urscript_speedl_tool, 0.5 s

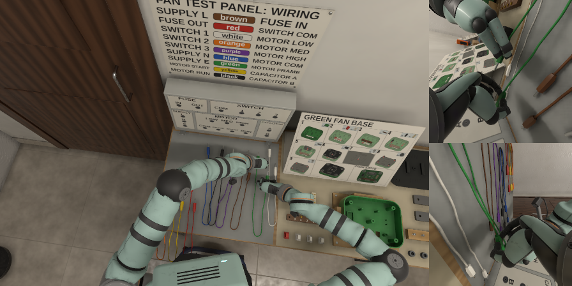R 202 1090 261, 7 76 64, -99 0 11, 1, tips 15 29 91, 16 47 92, 5 38 53. L 172 1094 341, 5 86 50, -99 -1 11, 1, tips 15 -29 90, 17 -48 91, 5 -38 53. Base. Camera 1146, 0 93 36, 100 0 0

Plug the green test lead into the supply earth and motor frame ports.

speedl(in_tool([-0.120, 0.005, -0.175, 0.01, 0.05, 0.00]), a=5) # right
rq_move(254) # right
set_thumb([0.004, 0.017, -0.015]) # right
set_index([0.005, -0.016, -0.015]) # right
set_middle([0.000, 0.000, 0.000]) # right
speedl(in_tool([-0.055, 0.062, -0.210, -0.10, 0.04, 0.05]), a=5) # left
rq_move(255) # left
set_thumb([0.002, -0.014, -0.010]) # left
set_index([0.004, 0.013, -0.010]) # left
set_middle([0.000, 0.000, 0.000]) # left
set_base([0.000, 0.000, 0.000])
